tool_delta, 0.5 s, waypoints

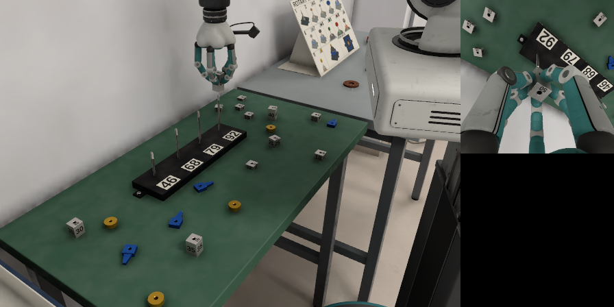R -42 413 1055, 0 100 0, -79 0 -61, 19, tips 0 -17 146, 19 -6 146, 11 15 146, -10 13 145, -16 -4 145. Base. Camera 599, -1 53 85, 100 2 0

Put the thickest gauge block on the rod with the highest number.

R498500516500500500485t500515491i478506486m489483488r515495493l518495491
